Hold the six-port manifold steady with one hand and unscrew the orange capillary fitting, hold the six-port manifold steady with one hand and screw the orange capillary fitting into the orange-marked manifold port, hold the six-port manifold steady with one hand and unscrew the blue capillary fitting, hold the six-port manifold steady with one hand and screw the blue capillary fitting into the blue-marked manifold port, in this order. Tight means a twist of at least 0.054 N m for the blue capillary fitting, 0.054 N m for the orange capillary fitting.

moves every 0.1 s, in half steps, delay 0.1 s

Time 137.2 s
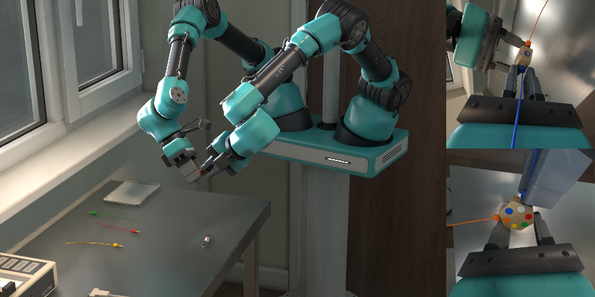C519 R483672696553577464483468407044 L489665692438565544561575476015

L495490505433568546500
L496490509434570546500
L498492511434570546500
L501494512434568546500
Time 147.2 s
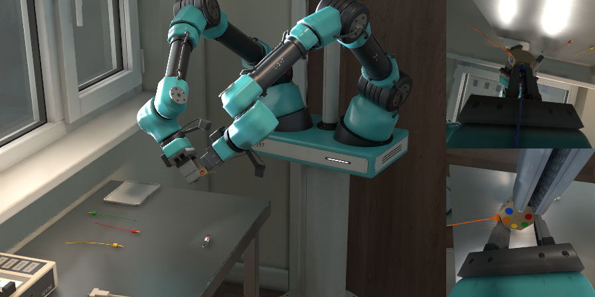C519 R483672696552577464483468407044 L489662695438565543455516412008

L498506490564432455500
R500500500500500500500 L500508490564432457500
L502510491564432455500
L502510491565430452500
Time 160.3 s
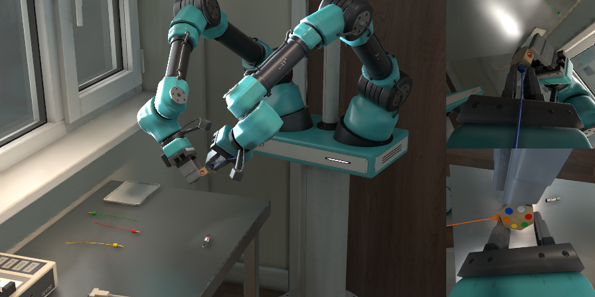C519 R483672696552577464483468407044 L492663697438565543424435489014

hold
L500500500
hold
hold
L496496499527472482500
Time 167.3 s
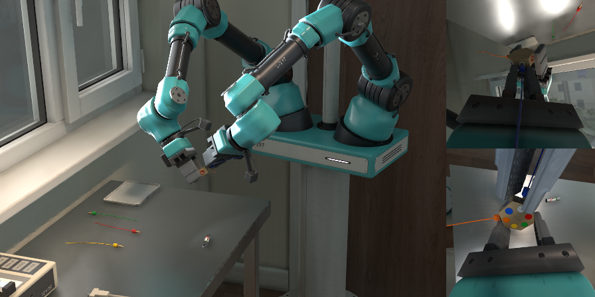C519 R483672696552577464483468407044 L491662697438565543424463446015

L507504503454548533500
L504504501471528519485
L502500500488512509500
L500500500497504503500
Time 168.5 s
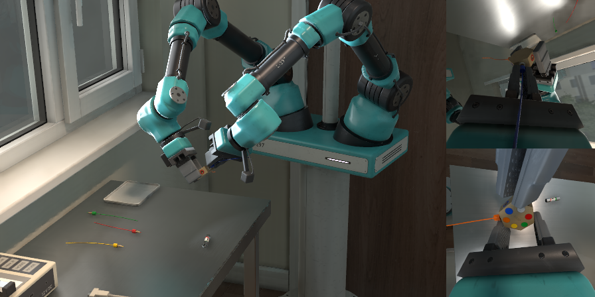C519 R483672696553577464483468407044 L491661697438565543424465444008

L491498490564434457500
L493500489564432455500
L495502489564432455500
L495504489564432457500
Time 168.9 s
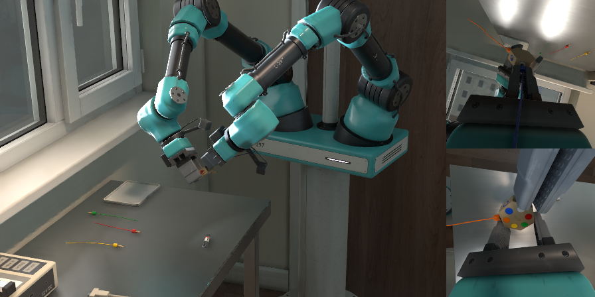C519 R483672696553577464483468407044 L489661695438566543461522411008

L497506488564432457500
L500506490564432455500
L502506491564432455500
L505508493566430454500
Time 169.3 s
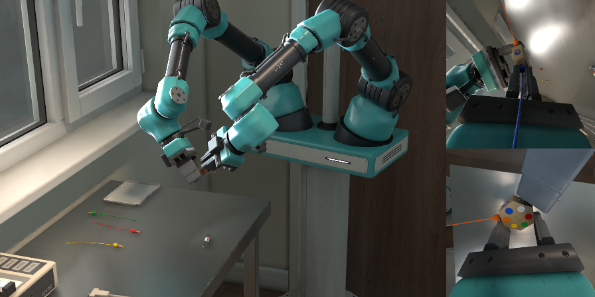C519 R483672696553577464483468407044 L489663692438565543520566428008

L506510492567428454500
L507510496567430454500
L508510498567430454500
L510508500567430452500
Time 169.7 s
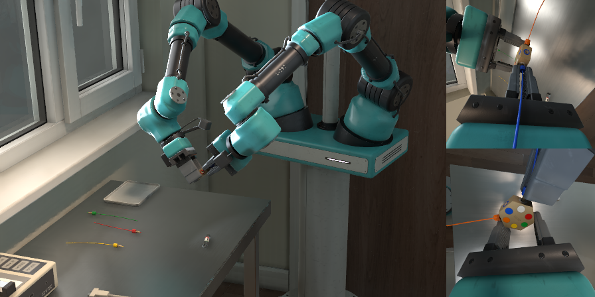C519 R483672696553577464484468407044 L490665691438565543569572490008

L511506502567430452500
L510506506567430454500
L510504506566432454500
L510502508565430452500
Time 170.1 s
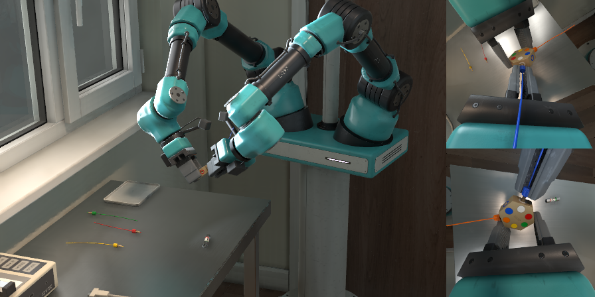C519 R483672696553577464483468407044 L493666692438565544575532558008

L509500510567430452500
L507498511567430454500
L505496511566432454500
L502494510564432455500
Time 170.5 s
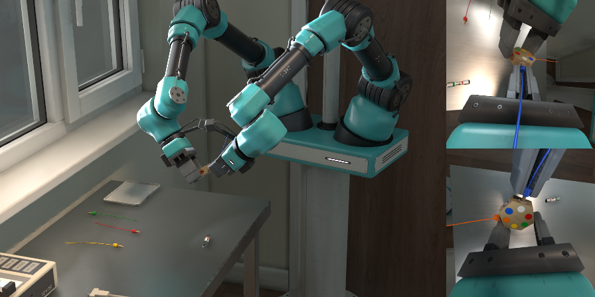C519 R483672696553577464483468407044 L494667694438565544535473590008

L500492510564432455500
L500490508564432457500
L499490506566432456500
L499490504564434457500
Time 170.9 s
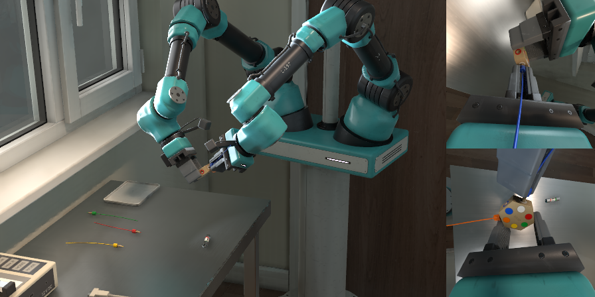C519 R483672696553577464483468407044 L494665696438565543475431568008

L497492503546452467500
L498494500527472482500
L500496500512488491500
L500498500503496497500
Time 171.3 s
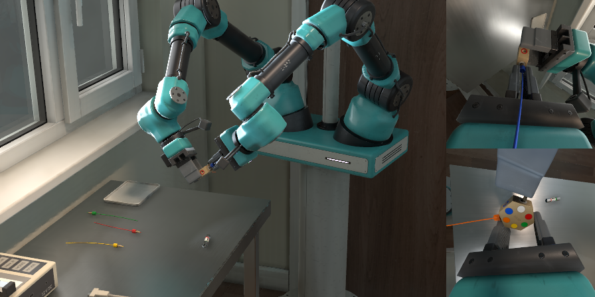C519 R483672696553577464483468407044 L494663697438565544444424534008

hold
hold
L503496497
L507494496
R500500500502502498500 L509492494
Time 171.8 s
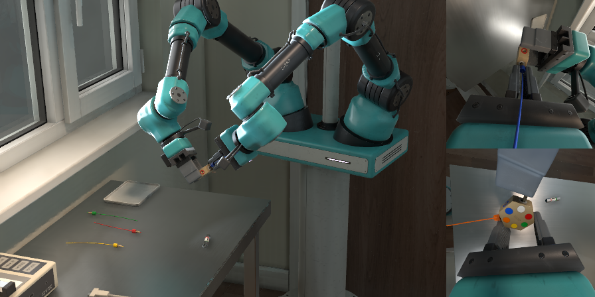C519 R483672696553577464483468407044 L494663697438565544443424533008

R500500502503506497500 L507494494
R501502506513518493500 L505496497
R504502507522530487500
R504502509525534484500 L500500500
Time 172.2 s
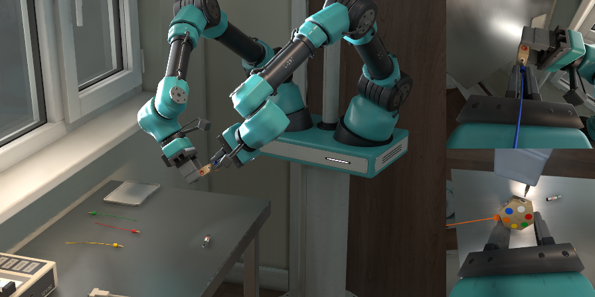C519 R483672697552577464476473407044 L496661696438565544444424533008

R504500509525536482500
R504500509527538482500
R504500509529538481500
R506500509529540481500
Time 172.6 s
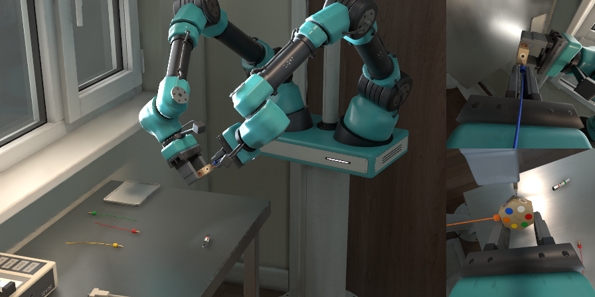C519 R484673699553577464449495414044 L496661696438565544444424533008

R508498508527540482500
R508496508529540481500
R508498506527538482500
R507500505520528487500
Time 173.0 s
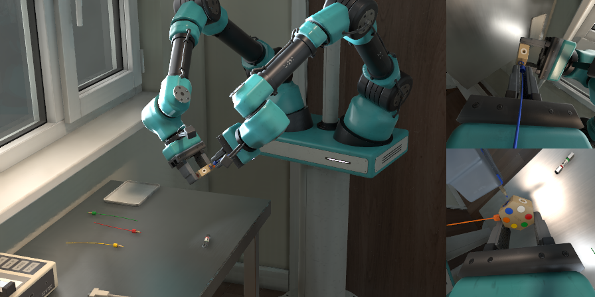C519 R485672701553577465427520435044 L496661696438565544444424533008

R503498503513516493500
R500498502505508497500
hold
hold
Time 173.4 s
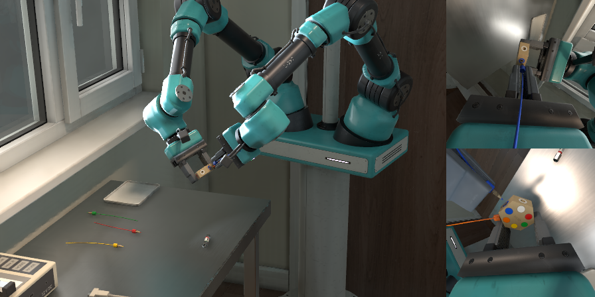C519 R486672701553577465420532449044 L496661696438565544444424533008

R500500500
L498502502
L495506505498498502500
L494508508
L495508505
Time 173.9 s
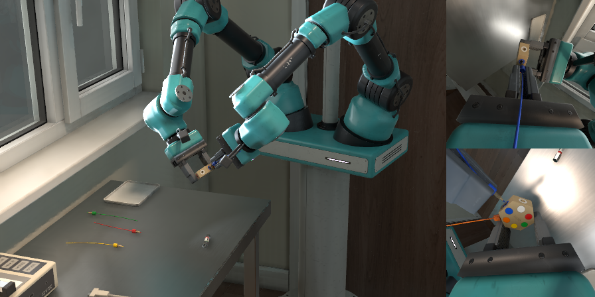C519 R486672701553577465420532449044 L495662696437565543444424533008

L493506506
L493506506
L495506503
L497506503
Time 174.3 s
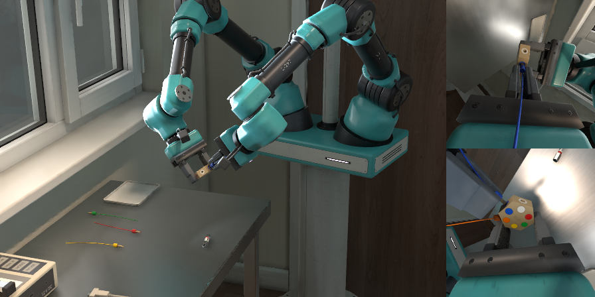C519 R486672701553577465420532449045 L494664697437565543444424533008

hold
R502498500500500498500
hold
L496502501
R500498500 L498502500497504503500
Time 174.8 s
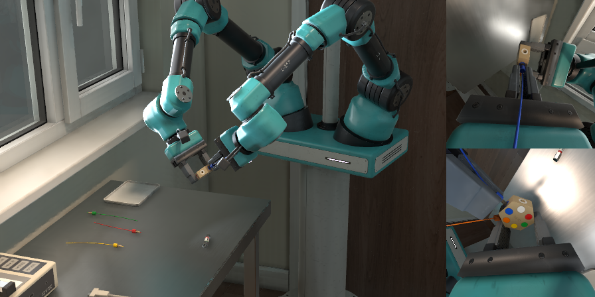C519 R486673701553577465420532449044 L494664698437565543444424533008

L500506500473526518500
L503508497450550534500
L503510493437564541500
L500510492436566543500
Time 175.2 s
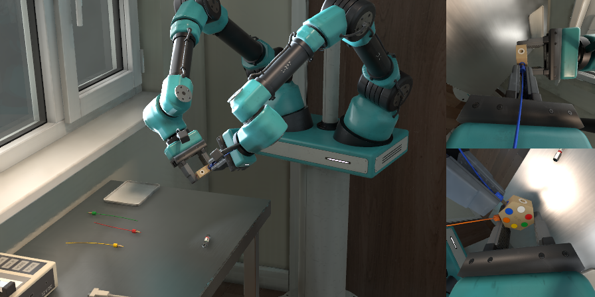C519 R486672701553577465420532449044 L494665697437565543469429563008

L500510490434568544500
L498508490434566544500
L496506491434566544500
L493504489433568546500
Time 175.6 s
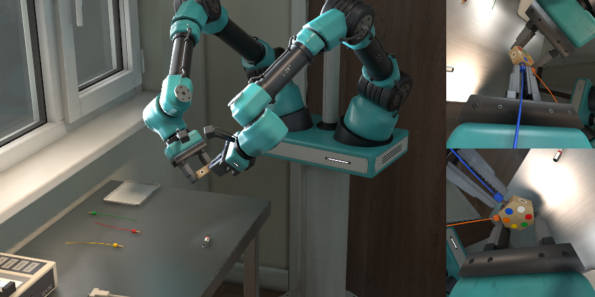C519 R486672701553577465420532449044 L494667695437565543528467590008

L491502490433570546500
L490500492433570546500
L488498492431568546500
L488496494431570547500
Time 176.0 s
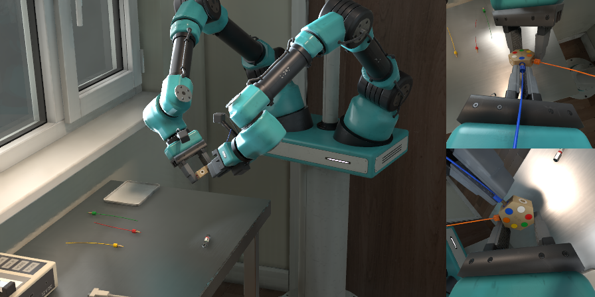C519 R486672702553577465420532449044 L493667692437565543572527564008

L489496496433570546500
L487494499433568546500
L490492500433568546500
L491492504433568546500
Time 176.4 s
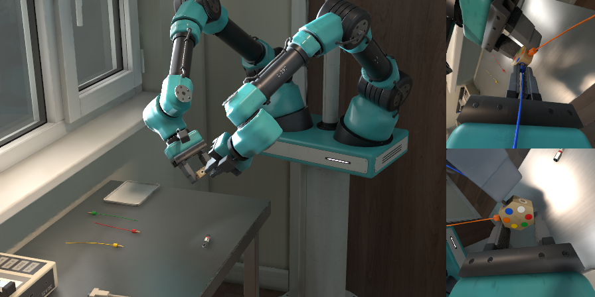C519 R486672702553577465420532449044 L491665691437565543571570499008

L491492506431570547500
L494492508433568546500
L496492509433568546500
L496494511431570547500
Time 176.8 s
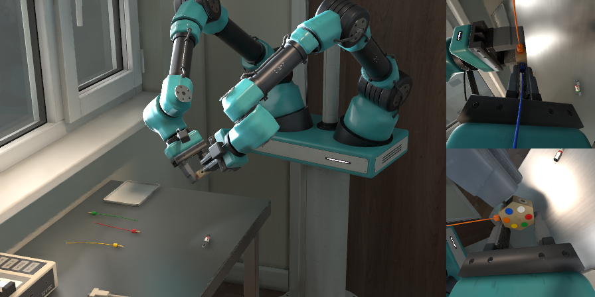C519 R486673702553577465420532449044 L489663692437565543526570433008

L499494513434568546500
L501496512436566545500
L503498512434566546500
L505500511434566544500
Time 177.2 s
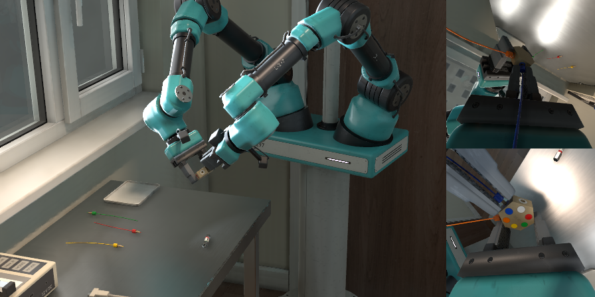C519 R486673702553577465420532449044 L489662695437565543467527410008

L507500511434566544500
L509502510436566543500
L510504508434568546500
L512504506436566543500
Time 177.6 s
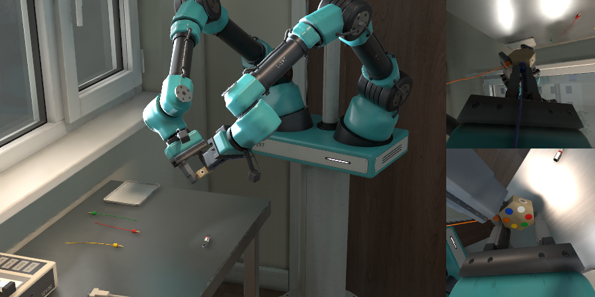C519 R486672701553577465420532449044 L491662697437565543427470439008

L511504504437562541500
L508504500454546531500
L506502499473528518500
hold
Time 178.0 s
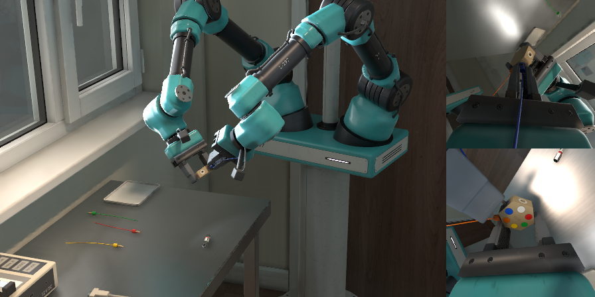C519 R486672701553577465420532449044 L493663698437565543425435488008

L502498498497502503500
hold
hold
L502498498500500500510
L502498498500500500507
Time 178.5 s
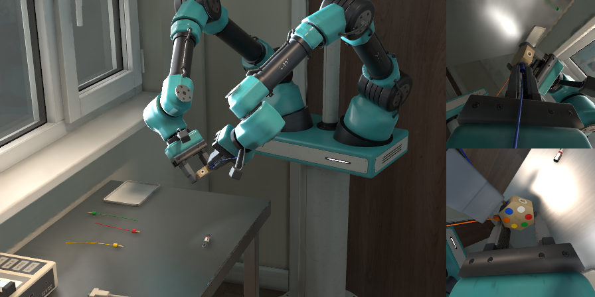C519 R487672701553577465420532449044 L493663698437565543426433492008

hold
hold
L498500500505494497500
L496496499527472482500
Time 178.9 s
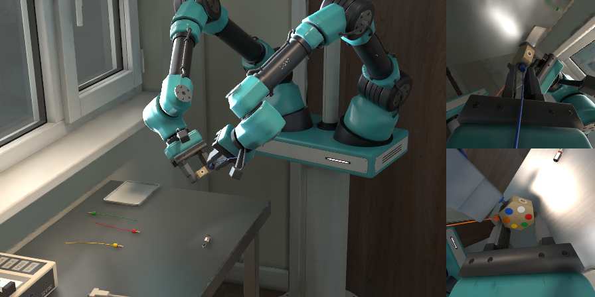C519 R486672701553577465420532449044 L493662697437565543426433492015

L493494497550448466500
L491494496562436457500
L490496494564434457500
L490498494566434456500
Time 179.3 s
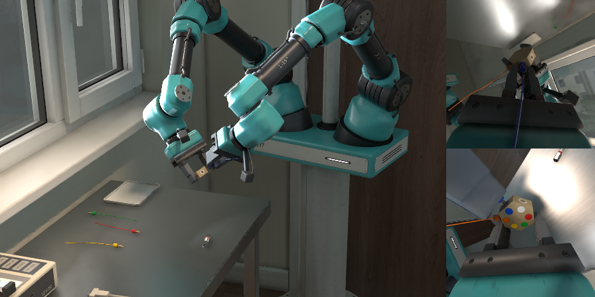C519 R486672701553577465420532449044 L492661697437565542424459450015

L492498492568434456500
L493500489566434454500
L495504489564434455500
L495506489566432456500
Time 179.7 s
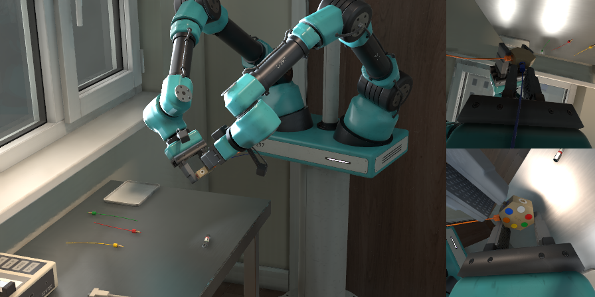C519 R486672701553577465420532449044 L490661695437565543456516412015

L497506488566432456500
L500506490566432454500
L502508491566432454500
L504510491568430456500
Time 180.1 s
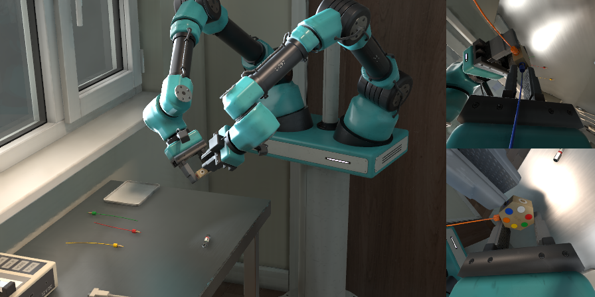C519 R486672701553577465420532449044 L489662693437565543514563424015

L505510493569430453500
L507510496569430453500
L508510498567430454500
L510510500567430454500
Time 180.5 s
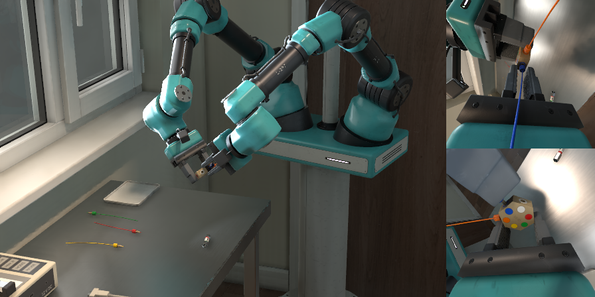C519 R486672701553577465420532449044 L490664691437565543565574483015

L509508504567432454500
L510506506567432454500
L510504508566432454500
L508504508566430454500
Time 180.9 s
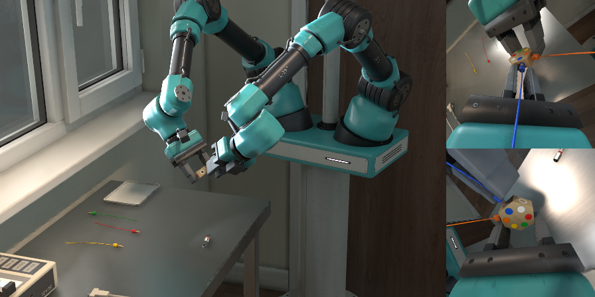C519 R486672701553577465420532449044 L492666692437565543576538553015

L507502511567430454500
L507498511568430456500
L505496511566432456500
L503496512566434456500
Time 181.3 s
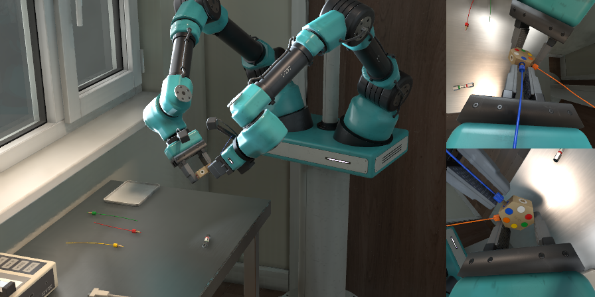C519 R486672701553577465420532449044 L494667694437565543540480590015

L501494512566434456500
L500492510566432454500
L497492507564436455500
L495492505562436457500
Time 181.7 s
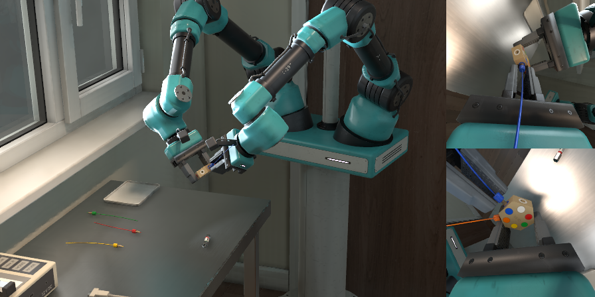C519 R486672701553577465420532449044 L495665696437565543481434573015

L495494505546452469500
L497496503529472481485
L500498500512488491500
hold
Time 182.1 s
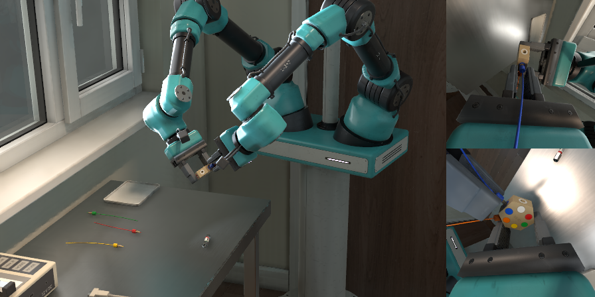C519 R486672701553577465420532449044 L494664697437565543444424534010

L500500500
hold
hold
L503504497473526518500
L505508495447554537500
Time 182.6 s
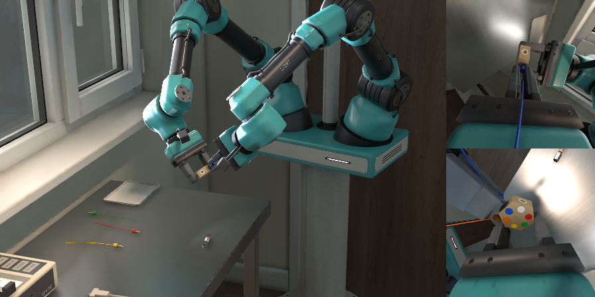C519 R486672701553577465420532449044 L494664697437565543445424535008

L505510493436566543500
L504508491434566544500
L502508489434566544500
L499506488434568544500
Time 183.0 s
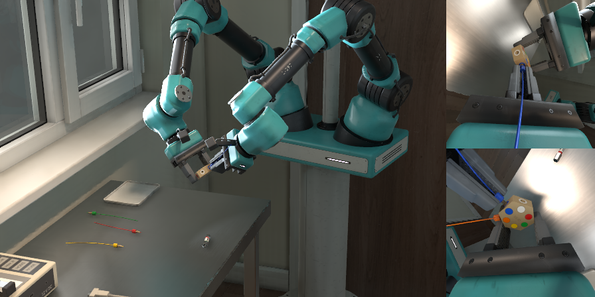C519 R486672701553577465420532449044 L495666696437565543497443582008

L497504488434568544500
L495502489434568546500
L493502489433570546500
L491498490431568547500
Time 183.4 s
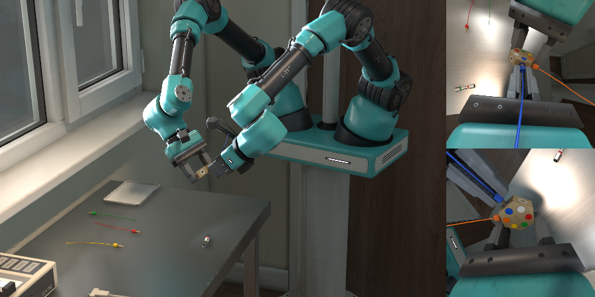C519 R486672701553577465420532449044 L494667693437565544554496584008

L492496492431568547500
R500500500 L490496494433568546500
L490494494433570546500
L491492496431570547500
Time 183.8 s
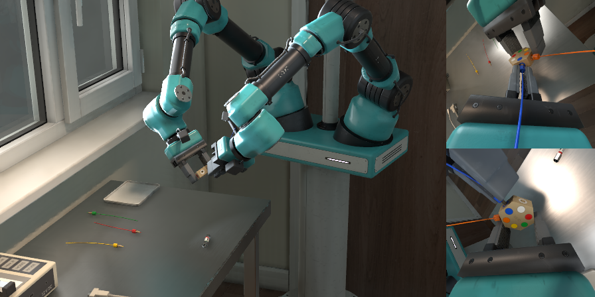C519 R486672701553577465420532449044 L492666692437565543578552534008

L492490500431570547500
L492490502433570546500
R500500500502502500500 L493490504434570546500
L495490505434568546500
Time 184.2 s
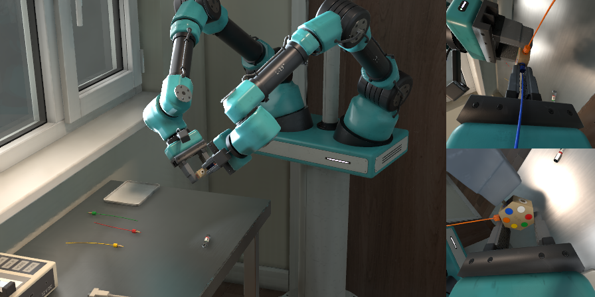C519 R486672701553577465420532449044 L490664692438565543553576462008

L497490507434566546500
L498492511433568546500
L500492510434568546500
L503494512434568546500
